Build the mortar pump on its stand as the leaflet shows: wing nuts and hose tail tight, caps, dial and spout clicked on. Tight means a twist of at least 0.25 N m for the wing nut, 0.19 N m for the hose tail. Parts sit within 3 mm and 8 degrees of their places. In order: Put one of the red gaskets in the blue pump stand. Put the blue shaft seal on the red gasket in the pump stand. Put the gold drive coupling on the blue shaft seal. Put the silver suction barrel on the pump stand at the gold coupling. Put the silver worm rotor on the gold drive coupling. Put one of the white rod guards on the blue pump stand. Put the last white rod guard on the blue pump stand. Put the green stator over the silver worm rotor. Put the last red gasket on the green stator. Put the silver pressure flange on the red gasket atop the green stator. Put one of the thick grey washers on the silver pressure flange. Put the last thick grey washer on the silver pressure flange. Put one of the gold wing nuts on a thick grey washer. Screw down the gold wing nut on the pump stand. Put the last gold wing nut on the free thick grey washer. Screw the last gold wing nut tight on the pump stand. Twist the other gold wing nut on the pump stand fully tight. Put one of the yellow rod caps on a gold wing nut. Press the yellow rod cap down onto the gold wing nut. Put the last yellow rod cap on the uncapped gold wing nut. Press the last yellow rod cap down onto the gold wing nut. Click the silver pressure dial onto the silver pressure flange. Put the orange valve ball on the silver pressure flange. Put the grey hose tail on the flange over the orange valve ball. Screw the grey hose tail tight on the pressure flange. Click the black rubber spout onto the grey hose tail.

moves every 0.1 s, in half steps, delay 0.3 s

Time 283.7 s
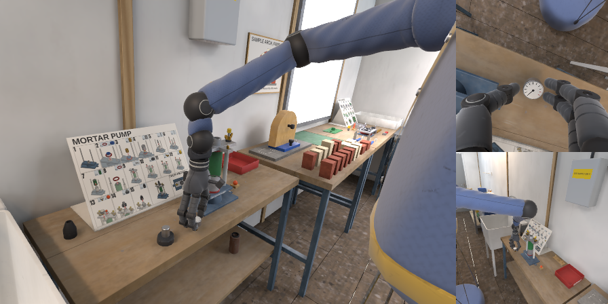C519 R484620430500600500463500407045t500465677i515533678m485533678e560481485

Rt500505500i500495500m500495500
hold
Rt500505500i500495500m500495500
Rt500505500i500495500m500495500
Rt500505500i500495500m500495500
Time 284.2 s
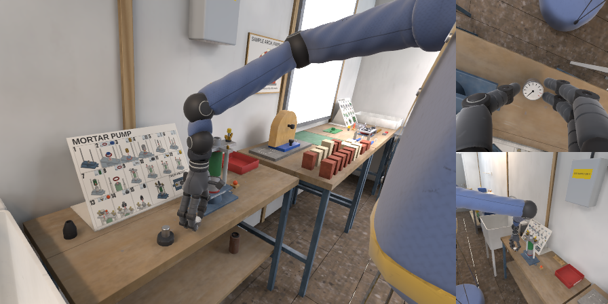C519 R484620430500600500463500407041t500468677i515531678m485531678e560481485

Rt500501500i500495500m500499500
Rt500505498i500496498m500496498
Rt500511496i500492497m500492497
Rt500514495i500491497m500490497
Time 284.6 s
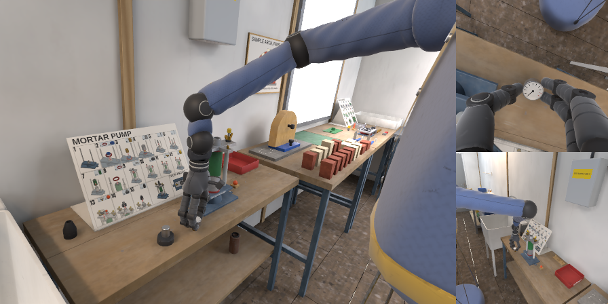C519 R484620430500600500463500407032t500472677i515526679m485526679e560481485

Rm500491498
Ri500491497
R499486497500498500500t500513496i500490497m500490497
R499468497500494500500e500474504
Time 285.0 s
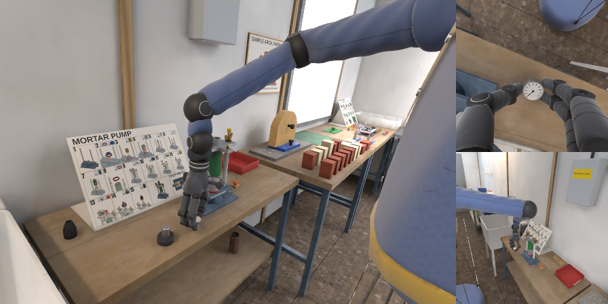C519 R484621430500600500463500407030t500473676i515525678m485525678e560481485

R502448497500478500500
R502432492502450501500t500514496
R505424491500428500500i500489497m500489497
R507424492501420498500e499432502
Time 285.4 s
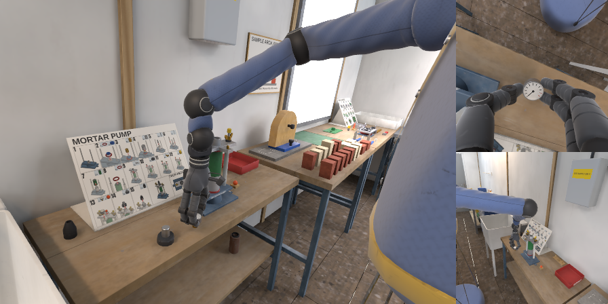C519 R484617430500600500467500406030t500473676i515525678m485525678e560479486

R508428498501420498500e502432504
R508428502501420498500e508430502
R514430508501418498500e516434504
R513422514500418500500e523432504
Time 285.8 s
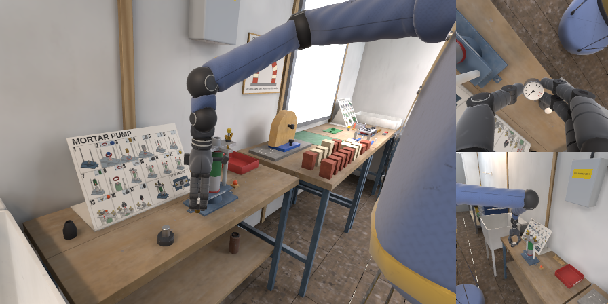C519 R485600429499600500519500402029t500473676i515525678m485525678e560466487

R516422521500420500500e531432506
R521428528501420498500e539440508
R520426537501420498500e544434507
R525428544501420498500
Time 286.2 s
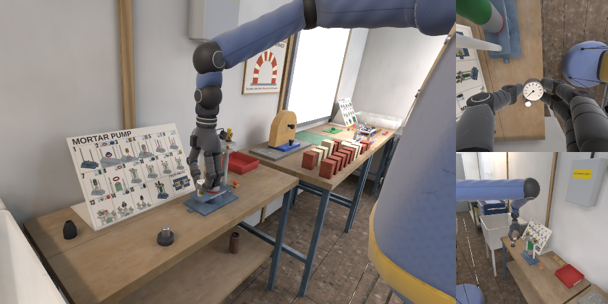C519 R488585432499600500572501431029t500474676i515525678m485525678e564450488

R528426555501420498500
R533428567499422497500
R536428574498422499500e577448507
R536430574500424500500e579446503
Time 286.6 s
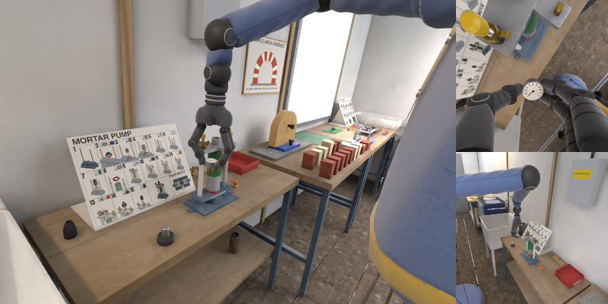C519 R493570441499600501599501484029t500474676i515525678m485525678e574435489

R535434575503424499500
R535452573501428498500
R526476556501444498500
R514508528501470498500
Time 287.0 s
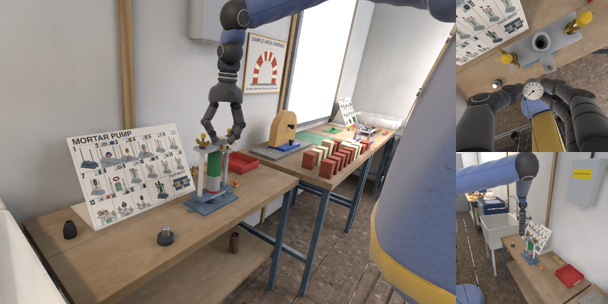C519 R501555458499600500591501542029t500474676i515525678m485525678e591423491

R503524506e501532510
R499524497e504540514
R500514496e503534511
hold
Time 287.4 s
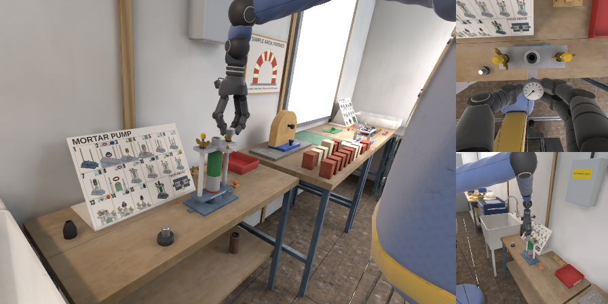C519 R506553468500600500572500570029t500474676i515525678m485525678e601420491

hold
hold
hold
hold
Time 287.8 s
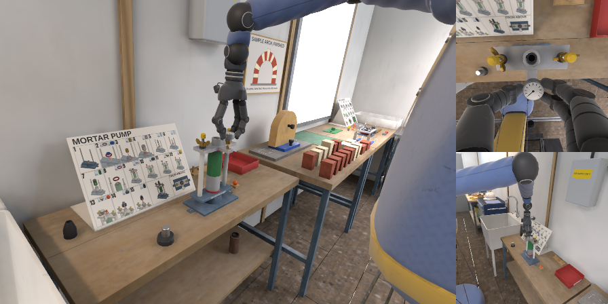C519 R506556468500600500572500569029t500474676i515525678m485525678e601425493

hold
R499498497
R498498495501500498500
R498500495
R498504495501502498500
R499506497
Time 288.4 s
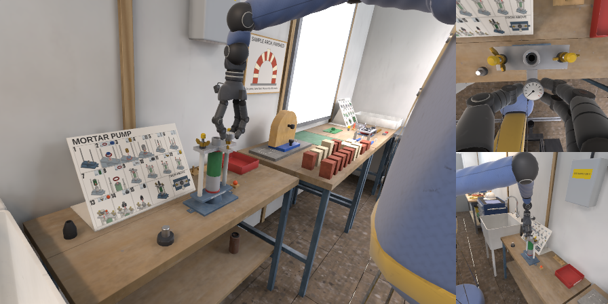C519 R506556468500600500572500569029t500474676i515525678m485525678e601425493

R499506497
R502506497
R502506497
R500508496
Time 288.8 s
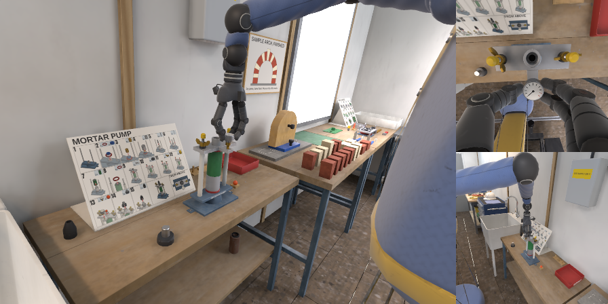C519 R506557467501600501573498569029t500474676i515525678m485525678e599426493

R500508496
R499508497
R499506497
R499496497
